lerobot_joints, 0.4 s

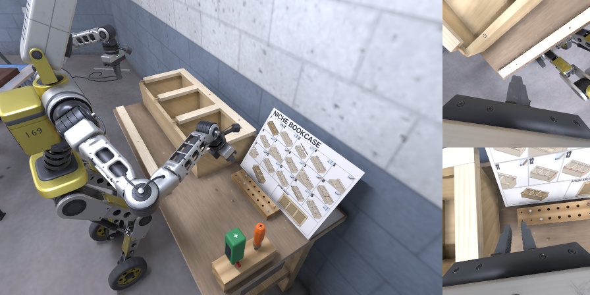R joints 21 69 -18 107 62 -72 22, 481 -409 140, 50 0 -87, 1 -100 0, 20. L joints 90 75 -71 126 102 -106 -3, 329 298 252, -1 0 -100, -82 -57 1, 0. Torso joints 360. Base. Camera 26 -939 810, 46 59 -66, 79 -61 1
{"right_j1.pos": 21.1, "right_j2.pos": 69.4, "right_j3.pos": -17.6, "right_j4.pos": 106.5, "right_j5.pos": 61.8, "right_j6.pos": -72.1, "right_j7.pos": 22.4, "right_grip.pos": 18, "left_j1.pos": 89.7, "left_j2.pos": 75.0, "left_j3.pos": -70.7, "left_j4.pos": 125.5, "left_j5.pos": 101.6, "left_j6.pos": -105.7, "left_j7.pos": -2.8, "left_grip.pos": 0, "t1.pos": 360.4, "forward.pos": 0.0, "left.pos": 0.0, "turn_left.pos": 0.0}

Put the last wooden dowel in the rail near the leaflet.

{"right_j1.pos": 20.2, "right_j2.pos": 70.1, "right_j3.pos": -17.0, "right_j4.pos": 104.6, "right_j5.pos": 62.9, "right_j6.pos": -70.6, "right_j7.pos": 20.3, "right_grip.pos": 18, "left_j1.pos": 89.7, "left_j2.pos": 74.9, "left_j3.pos": -70.7, "left_j4.pos": 125.5, "left_j5.pos": 101.6, "left_j6.pos": -105.7, "left_j7.pos": -2.7, "left_grip.pos": 0, "t1.pos": 360.4, "forward.pos": 0.0, "left.pos": 0.0, "turn_left.pos": 0.0}
